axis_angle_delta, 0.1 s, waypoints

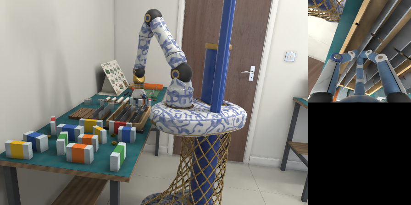R 164 -285 862, -1 7 -100, 83 -56 -5, 4, tips 0 -12 147, 7 5 145, -7 5 146. Base. Camera 732 1012 1342, -44 -85 -28, -89 45 5

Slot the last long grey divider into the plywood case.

position: 0.4 -0.3 1.9; rotation: -0.73 -0.69 -0.01 0.5; gripper: 1.8; thumb: 0.0 -0.8 -0.1; index: 0.7 0.3 0.0; middle: -0.8 0.4 0.0
base: 0.0 0.0 0.0
